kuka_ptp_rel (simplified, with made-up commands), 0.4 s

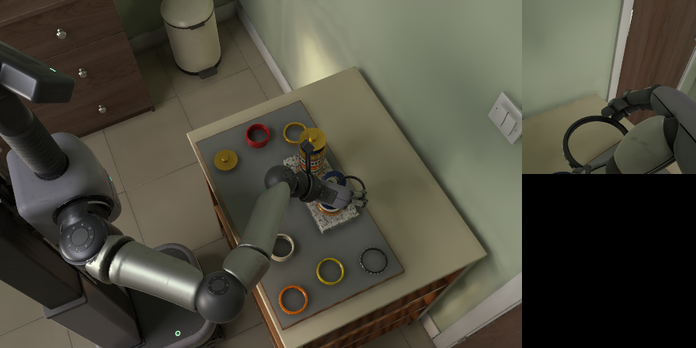R joints 100 52 70 103 34 67 -37, 631 -195 1017, 61 28 -74, 49 -87 8, 62, tips 12 1 104, 20 72 105, 5 79 105, -8 35 50. Torso joints 801. Base. Camera 272 -633 2117, 15 45 -88, 92 -39 -5

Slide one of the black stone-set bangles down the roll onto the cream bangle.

PTP_REL {A1 -2.79, A2 -3.82, A3 1.26, A4 1.58, A5 -2.11, A6 3.68, A7 3.42}
GRIP(47.8)
SET_thumb({thumb_x 0.0, thumb_y -2.2, thumb_z -0.2})
SET_index({index_x 0.0, index_y 1.3, index_z 0.0})
SET_middle({middle_x 1.0, middle_y 1.0, middle_z 0.0})
SET_ring({ring_x 0.0, ring_y -1.0, ring_z 2.0})
